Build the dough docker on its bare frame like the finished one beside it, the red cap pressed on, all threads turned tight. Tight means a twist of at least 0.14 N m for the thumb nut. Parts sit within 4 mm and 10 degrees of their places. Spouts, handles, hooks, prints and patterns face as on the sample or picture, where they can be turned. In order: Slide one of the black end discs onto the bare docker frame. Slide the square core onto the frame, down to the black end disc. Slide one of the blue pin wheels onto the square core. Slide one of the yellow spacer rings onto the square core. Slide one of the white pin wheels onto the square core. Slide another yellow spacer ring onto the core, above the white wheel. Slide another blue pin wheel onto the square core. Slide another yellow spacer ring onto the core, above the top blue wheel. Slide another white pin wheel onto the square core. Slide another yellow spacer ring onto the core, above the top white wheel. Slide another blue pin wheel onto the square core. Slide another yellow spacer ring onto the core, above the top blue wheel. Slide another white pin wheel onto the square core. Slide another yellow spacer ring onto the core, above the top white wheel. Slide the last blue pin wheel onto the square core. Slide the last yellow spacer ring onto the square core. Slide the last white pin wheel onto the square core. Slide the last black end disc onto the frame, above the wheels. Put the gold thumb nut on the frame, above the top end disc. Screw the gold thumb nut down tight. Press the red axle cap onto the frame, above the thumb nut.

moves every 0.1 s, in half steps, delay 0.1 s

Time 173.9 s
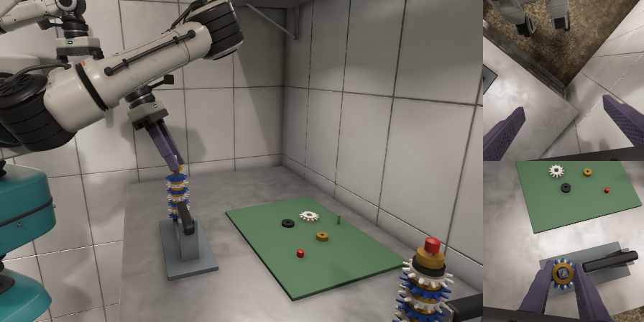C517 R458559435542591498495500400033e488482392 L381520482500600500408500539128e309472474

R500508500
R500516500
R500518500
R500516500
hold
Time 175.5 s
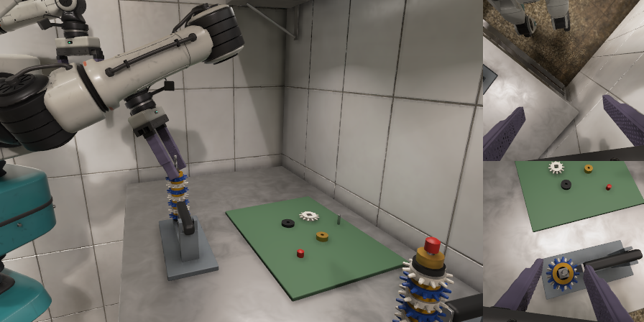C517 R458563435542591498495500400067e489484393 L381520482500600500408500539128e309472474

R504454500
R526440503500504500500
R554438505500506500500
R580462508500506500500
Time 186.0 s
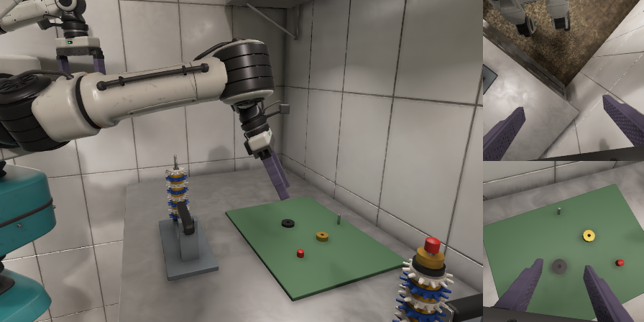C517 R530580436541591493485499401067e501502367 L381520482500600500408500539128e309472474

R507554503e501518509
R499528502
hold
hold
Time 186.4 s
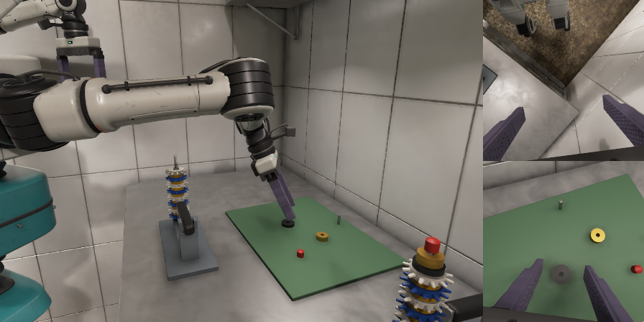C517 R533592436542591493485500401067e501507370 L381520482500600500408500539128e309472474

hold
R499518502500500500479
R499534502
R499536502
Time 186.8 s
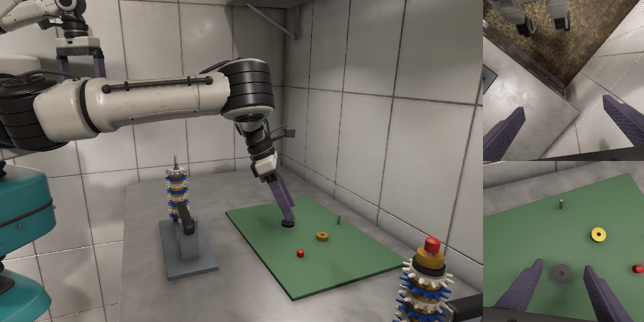C517 R533594436542591494485500401067e501507370 L381520482500600500408500539128e309472474

R500528500
R500516500
hold
R500500500
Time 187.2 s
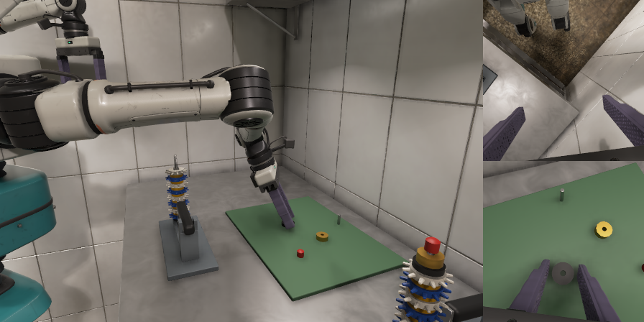C517 R533600436542591493485500401046e501509372 L381520482500600500408500539128e309472474

hold
hold
hold
R500500500500500500484
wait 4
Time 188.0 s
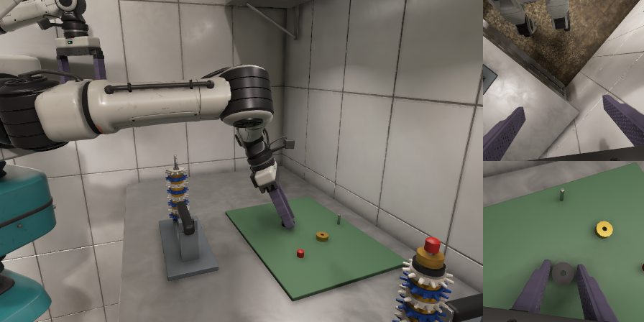C517 R533600436542591494485500401034e501510372 L381520482500600500408500539128e309472474

hold
R498488499
R496468500
R482446504
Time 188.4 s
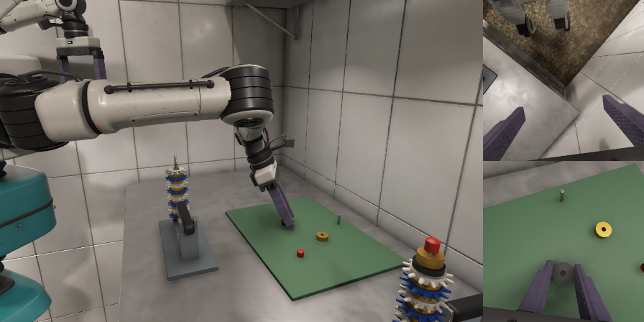C517 R532598436542591494486500401034e501509371 L381520482500600500408500539128e309472474

R461432507
R443428509
R433430507e497474503
R428434510e495468507
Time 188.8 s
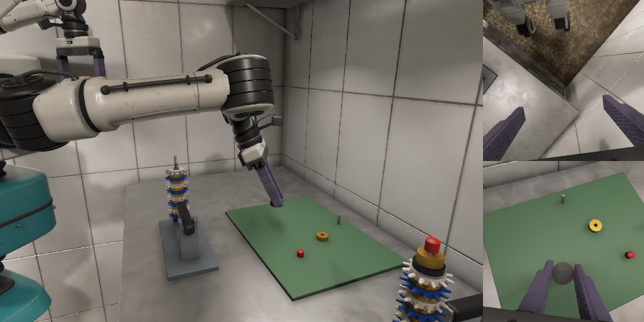C517 R523584438542591494486500401034e501505369 L381520482500600500408500539128e309472474

R424440510
R420444509
R420444509
R420446509
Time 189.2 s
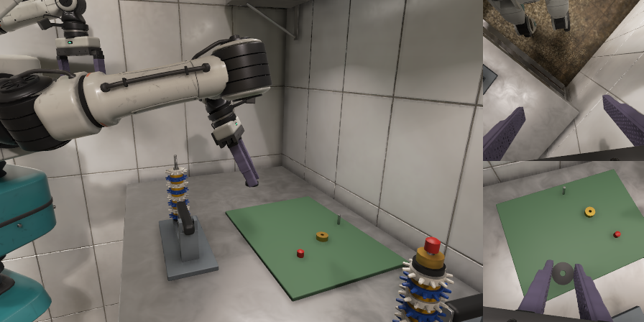C517 R506570440542590494486500401034e500499372 L381520482500600500408500539128e309472474

R417448505e486466531
R417448505e483462534
R415450505e480462537
R414454502
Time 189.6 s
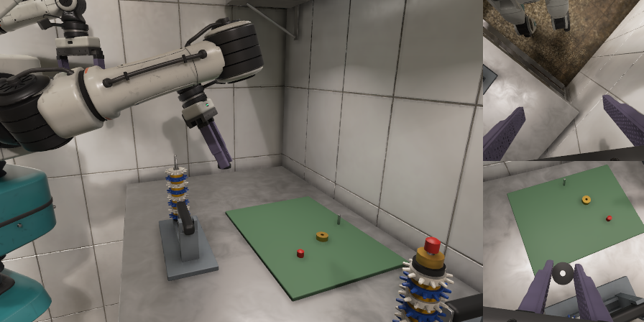C517 R487558441542591494486500401034e497492379 L381520482500600500408500539128e309472474

R413456499e471456538
R412460495e463444535
R412464489e460440528
R428476482e466448517
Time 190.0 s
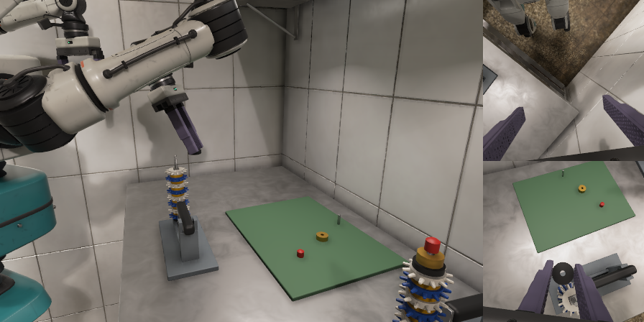C517 R468549440542590494486500401034e490482387 L381520482500600500408500539128e309472474

R452494474e484472503
R477504476e497492497
R492504488
hold
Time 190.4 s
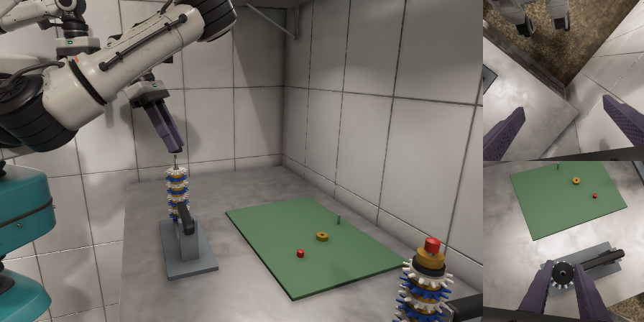C517 R459547435542591494486500401034e485475389 L381520482500600500408500539128e309472474

hold
hold
R502502501
R500506500
R500510500
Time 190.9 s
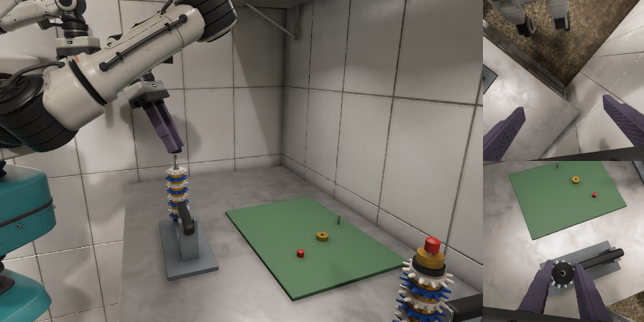C517 R458547435542591494485500401034e485475389 L381520482500600500408500539128e309472474

R500510500
R500510500
R500510500
R500510500
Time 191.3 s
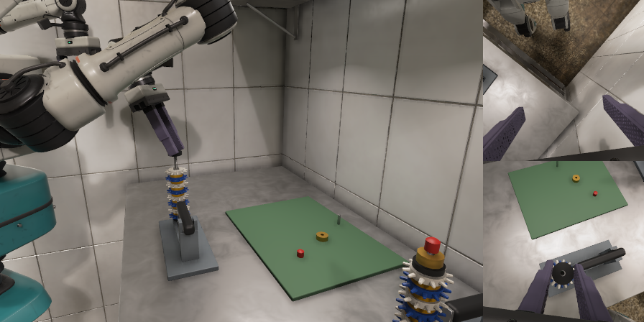C517 R458549435542591494485500401034e485476390 L381520482500600500408500539128e309472474

R500510500
R500512500
R500512500
R500510500
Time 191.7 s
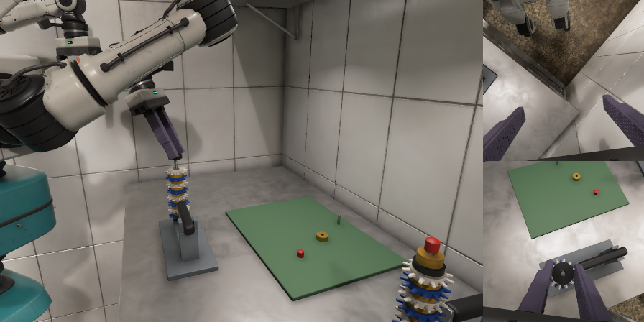C517 R458552435542591494485500401034e486477391 L381520482500600500408500539128e309472474

R500510500
R500510500
R500510500
R500508500
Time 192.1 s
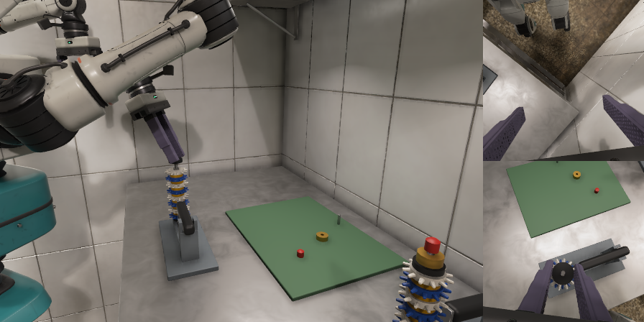C517 R458554435542591494485500401034e486478391 L381520482500600500408500539128e309472474

hold
hold
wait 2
R500502500
R500506500
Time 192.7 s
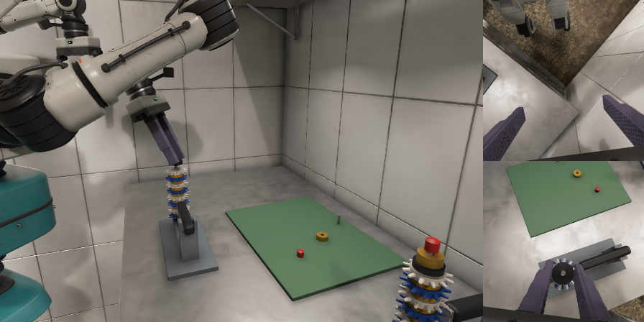C517 R458555435542591494485500401034e486478392 L381520482500600500408500539128e309472474

R500508500
R500510500
R500510500
R500508500
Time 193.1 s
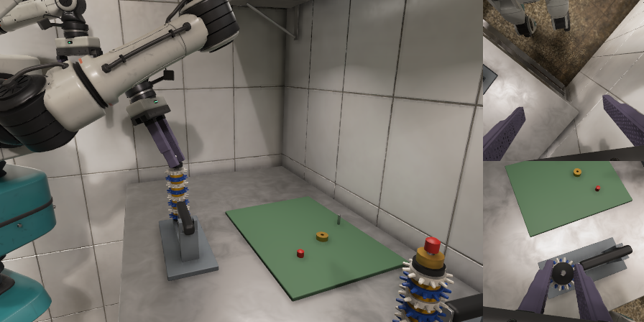C517 R458557435542591493485500401034e486479392 L381520482500600500408500539128e309472474

hold
hold
hold
R500500500500500500512
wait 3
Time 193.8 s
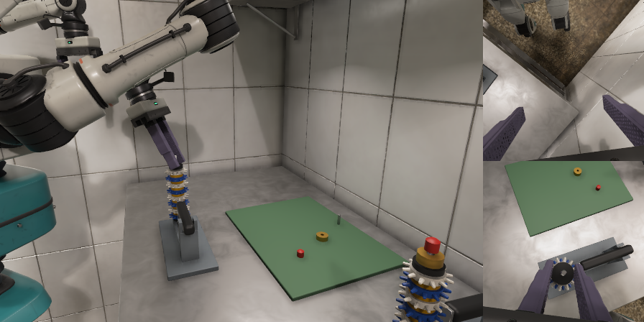C517 R458558435542591494485500401034e486479393 L381520482500600500408500539128e309472474

hold
hold
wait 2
R502476501
R509452499e500480477
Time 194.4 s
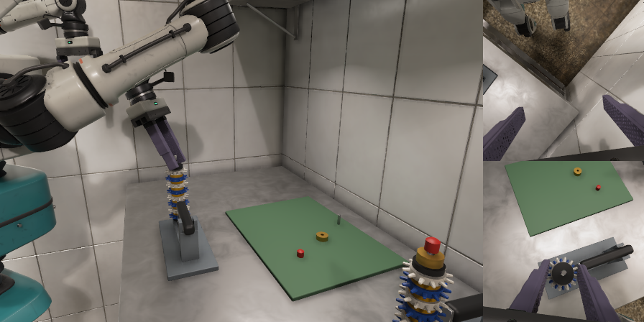C517 R458557435542591493486499401046e486479393 L381520482500600500408500539128e309472474

R540448491e514488452
R571458486e530506432
R594482482e538524427
R601506480e537538429
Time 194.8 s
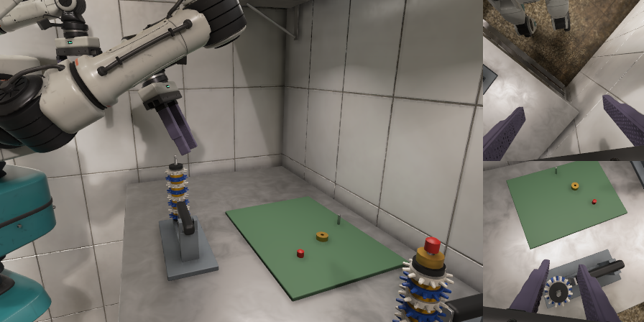C517 R469547433541591494486500401046e490478383 L381520482500600500408500539128e309472474

R601520482e533544433
R599528481e527546438
R597536481e522546442
R596540482e516542446
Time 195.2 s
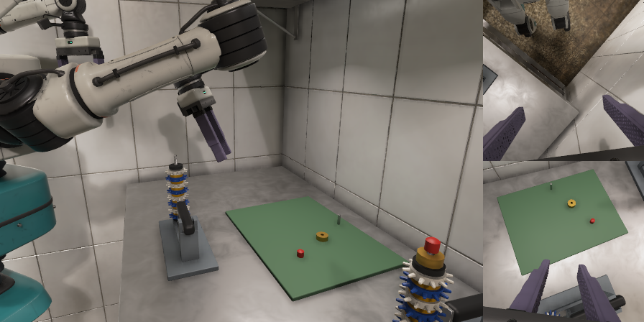C517 R492552429541591494485500401046e497487368 L381520482500600500408500539128e309472474

R596542482
R594544484
R592548483
R592550483
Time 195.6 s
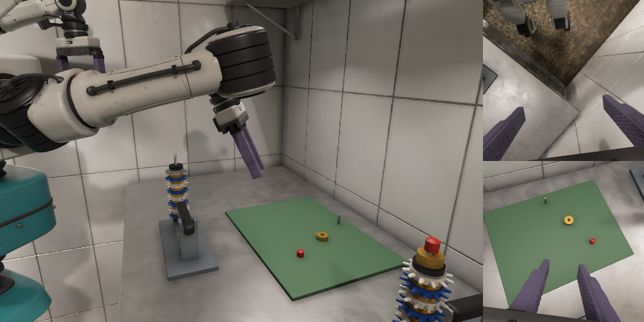C517 R513562425541591493485499401046e500497357 L381520482500600500408500539128e309472474

R590552482
R589554484
R587556485e503536486
R584560486e502528494
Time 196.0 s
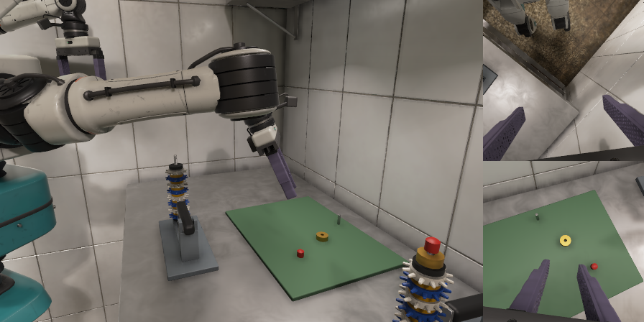C517 R533573421541591493485499401046e501504351 L381520482500600500408500539128e309472474

R580566487
R572566490
R550560493
R529548498
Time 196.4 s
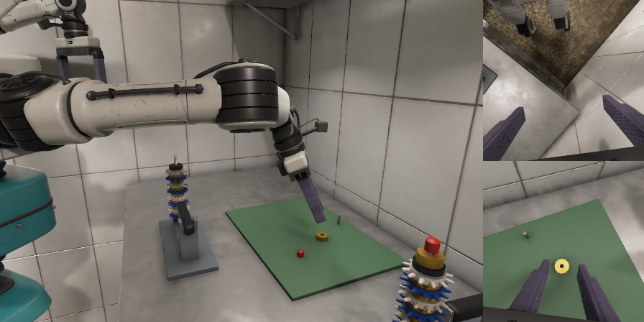C517 R549588418541591493485499401046e501508352 L381520482500600500408500539128e309472474

R512526502
hold
R499500502
hold
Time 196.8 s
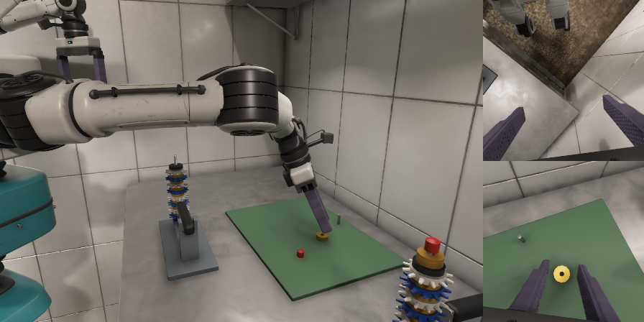C517 R552593418542591493485499401046e502510354 L381520482500600500408500539128e309472474

R500504500500498500494
R499518502
R499532502500500500500
R500536500
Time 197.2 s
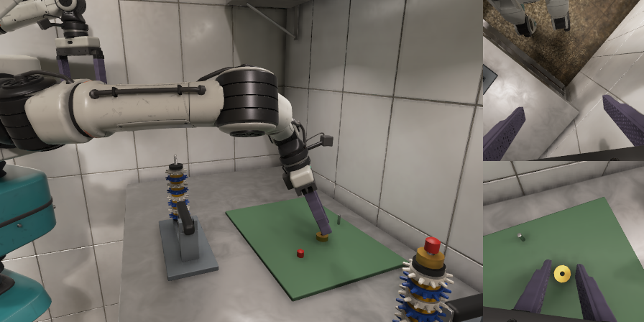C517 R552595418542591494486499401040e502510354 L381520482500600500408500539128e309472474

R501528498
R500516500
hold
R498500499
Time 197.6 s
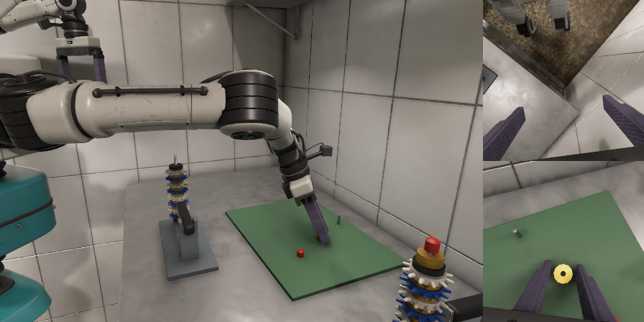C517 R552600418542591494486500401040e502511356 L381520482500600500408500539128e309472474

hold
R500500500500500500485
hold
R500500500
hold
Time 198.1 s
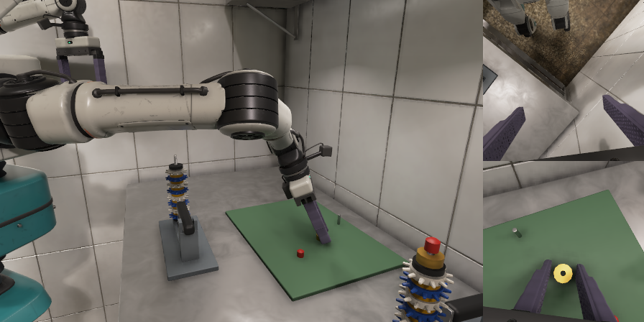C517 R552600418542591494486500401040e502511356 L381520482500600500408500539128e309472474

hold
hold
R500496500
R497476501
R490452503
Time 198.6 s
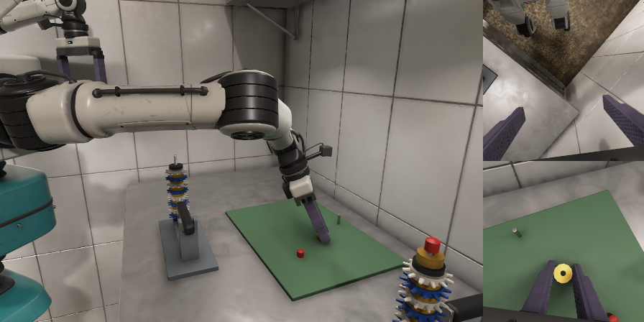C517 R552600418542591494486500401029e502511356 L381520482500600500408500539128e309472474

R473432505
R454420509
R438422513
R426430515
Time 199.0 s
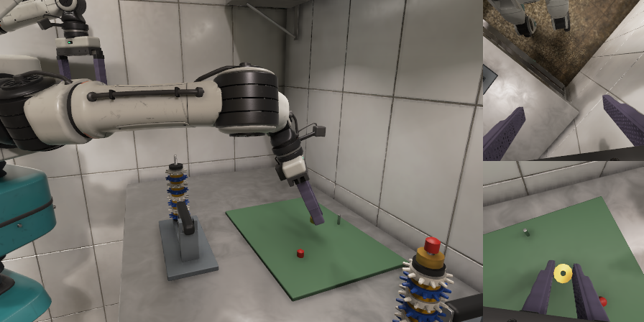C517 R546586419542591494486500401029e501509351 L381520482500600500408500539128e309472474

R420436515
R415440515
R412446518
R409450520
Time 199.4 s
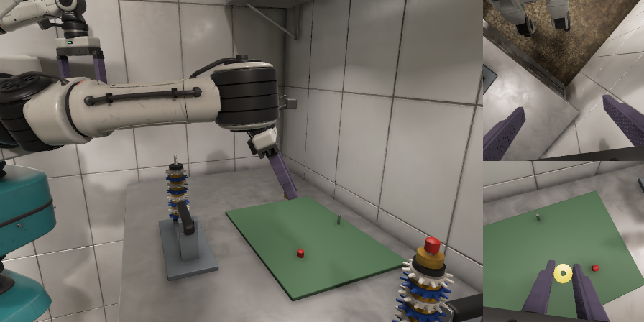C517 R529571422542590494486500401029e501507351 L381520482500600500408500539128e309472474

R408454519
R406456518e499468538
R406458518e497462544
R405460520
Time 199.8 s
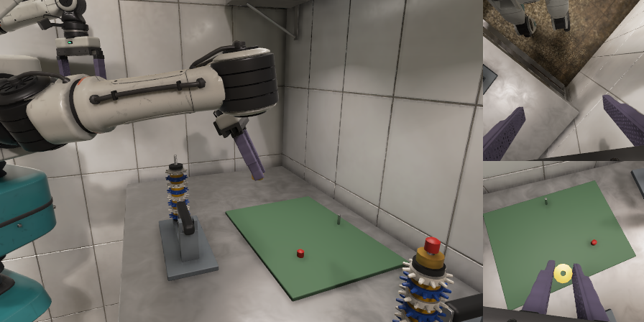C517 R508561426542590494486500401029e501502358 L381520482500600500408500539128e309472474

R403464519
R401466519e484452560
R401466521e473432560
R401468521e464426561
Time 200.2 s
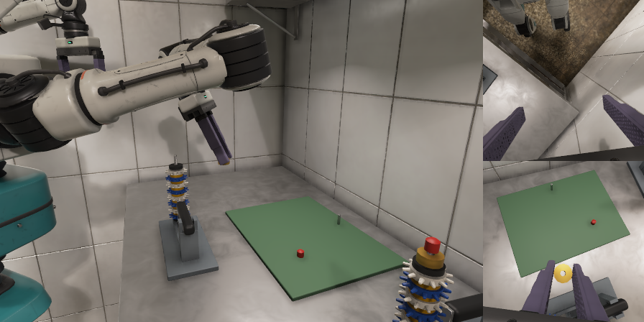C517 R487552430542590494486500401029e499493370 L381520482500600500408500539128e309472474

R401474521e455428562
R406482518e450434558
R424494514e458456549
R445504509
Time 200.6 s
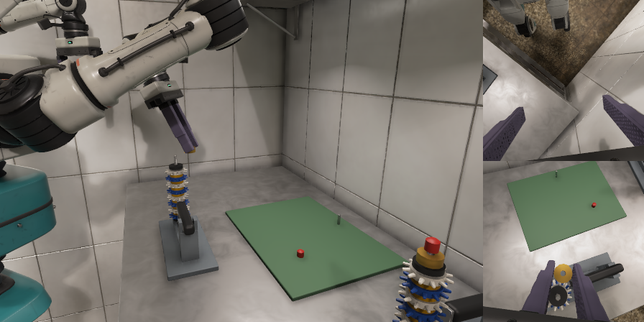C517 R466546434543590494486500401029e489477384 L381520482500600500408500539128e309472474

R472506507
hold
hold
hold
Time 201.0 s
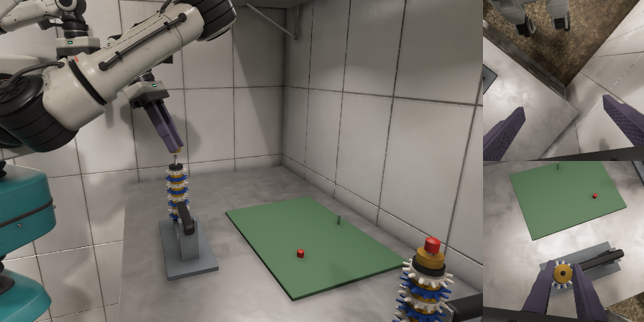C517 R459547435542591494486499401029e485474389 L381520482500600500408500539128e309472474

hold
R500504500
R501508498
R501510498
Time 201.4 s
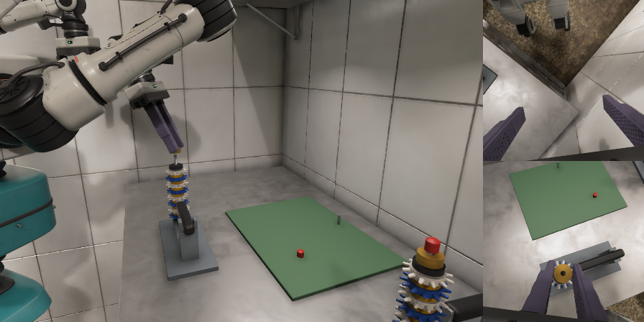C517 R459548435542591494486500401029e485475389 L381520482500600500408500539128e309472474

R500510500
R500508500
R500508500
R500510500
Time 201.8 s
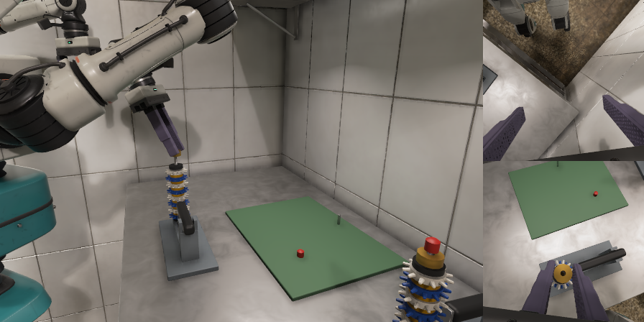C517 R459550435542591494486500401029e485475390 L381520482500600500408500539128e309472474

R500510500
R500510500
R500510500
R500510500
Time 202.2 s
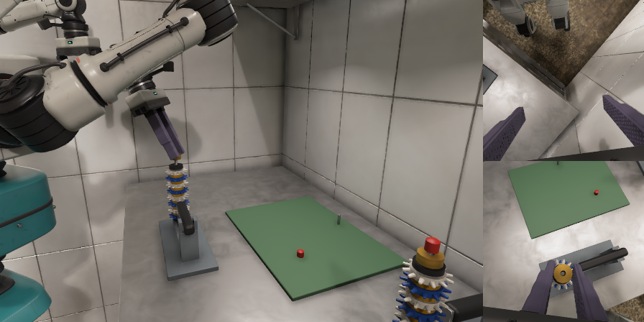C517 R459552435542591494486500401029e486476390 L381520482500600500408500539128e309472474

R500510500
R500510500
R500508500
R500508500
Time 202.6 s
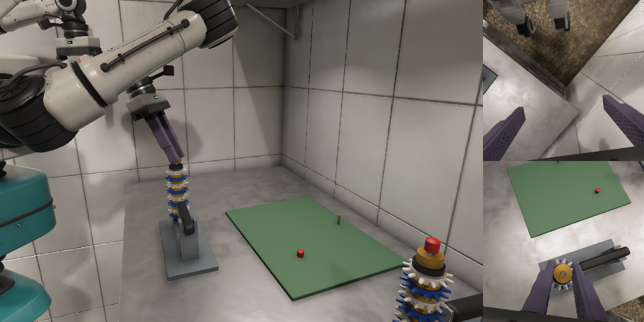C517 R459554435542591494486500401029e486477391 L381520482500600500408500539128e309472474

R501508498
R500500500
hold
hold
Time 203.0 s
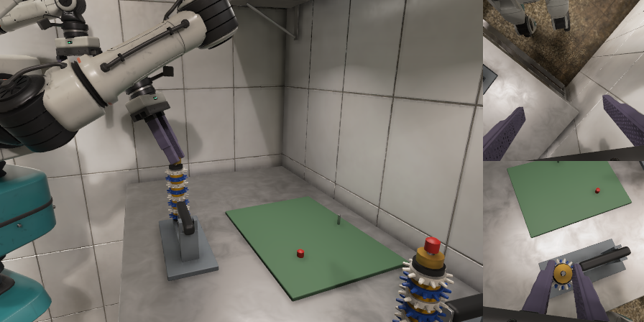C517 R458555435542591494486500401029e486478391 L381520482500600500408500539128e309472474

hold
hold
hold
R501500498500500500511
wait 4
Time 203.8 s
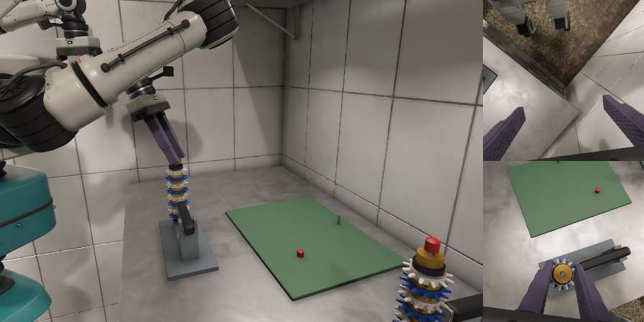C517 R459555435542591494486500401040e486478391 L381520482500600500408500539128e309472474

hold
R500500500501496503500
R499500502501462515500
R496498505498422529500
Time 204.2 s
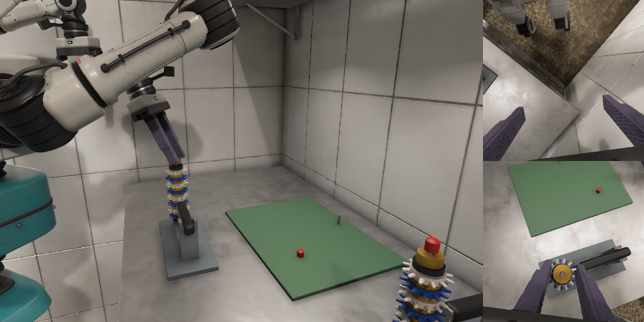C517 R458555435540592496491500400040e487478390 L381520482500600500408500539128e309472474

R495500502493404536500e549550409
R495504502487402534500
R493504502480400531500
R494504498475398527500
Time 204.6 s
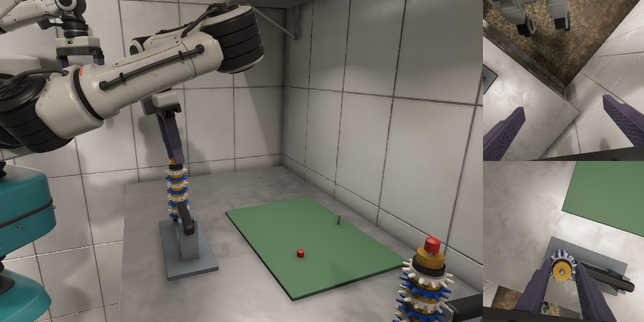C517 R457555435512599508559499419040e496488373 L381520482500600500408500539128e309472474

R497502497481396516500e503512503
R501500498492396505500
R500500500500398500500
R500502500501400498500
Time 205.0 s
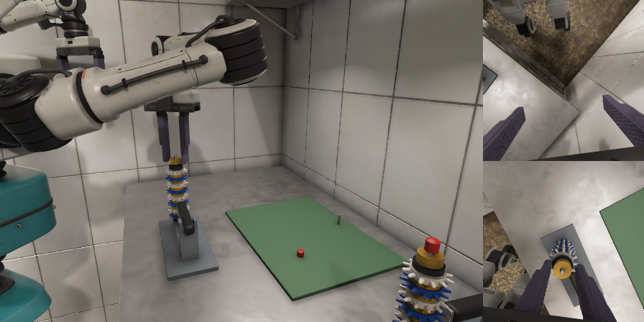C517 R457555435500600500599500485040e498492373 L381520482500600500408500539128e309472474

R500500500501432498500e499500504
R499500502500474500500
R500500500
hold
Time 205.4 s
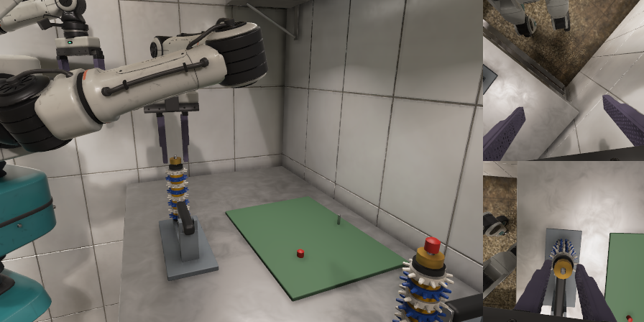C517 R457555435500600500597500525040e498493373 L381520482500600500408500539128e309472474

R500500500500502500484
hold
R500500500500500500500
hold
hold
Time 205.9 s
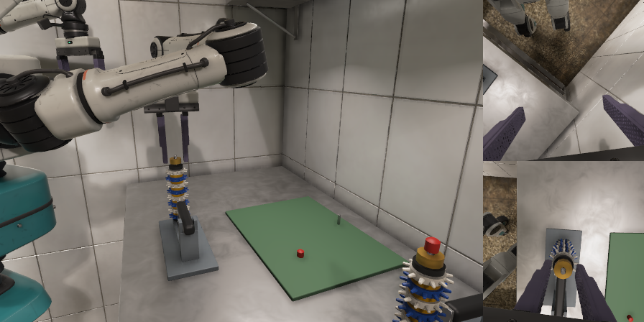C517 R457555435500600500597500525040e498494373 L381520482500600500408500539128e309472474

hold
hold
hold
R500500500500502500500
R500500500500536500494
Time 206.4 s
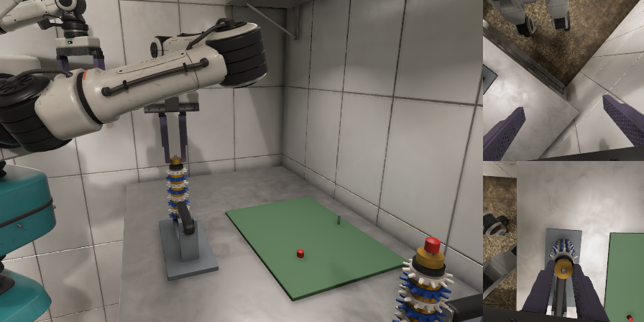C517 R457555435500600500597500525029e498494373 L381520482500600500408500539128e309472474

R500500500500578500500
R500500500500600500500e497488497
R500500500500604500500
R500500500500604500500
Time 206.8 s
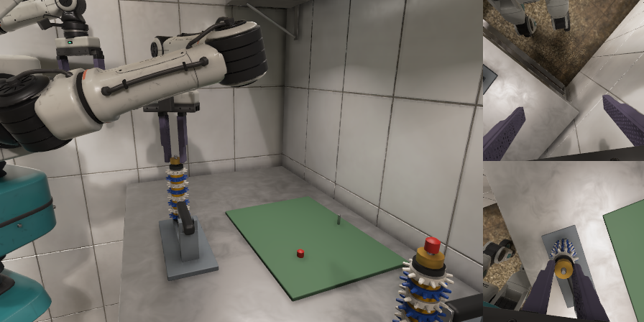C517 R457555435500600500597500476029e498492373 L381520482500600500408500539128e309472474

R500500500500604500500e496490499
R501500498500604500500
R501500498500604500500
R501500498498604499500e496486499
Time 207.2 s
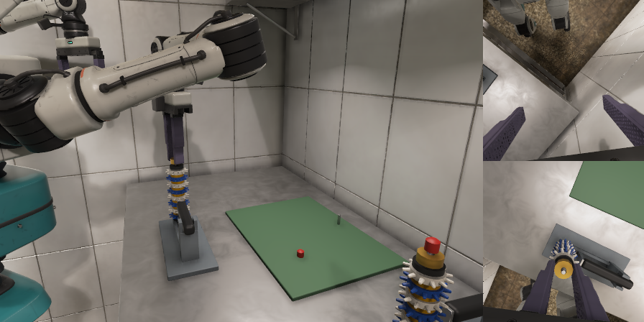C517 R457555435500600500551500414029e498491372 L381520482500600500408500539128e309472474

R501500498498604499500
R501500498498604499500
R501500496500604500500e495486496
R501500496500604500500
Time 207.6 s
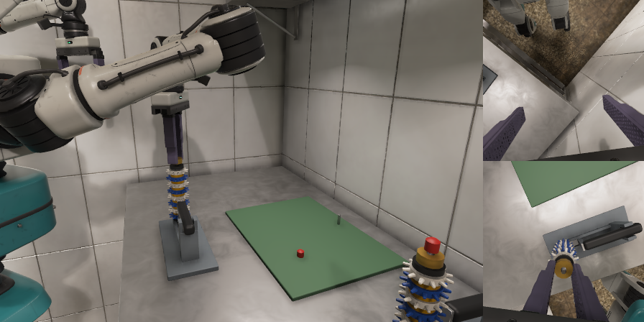C517 R457555436500600500474500404027e497489372 L381520482500600500408500539128e309472474

R501500496498604499500
R501502496498606499500
R501502496500606500500e495486496
R500500496500604500500
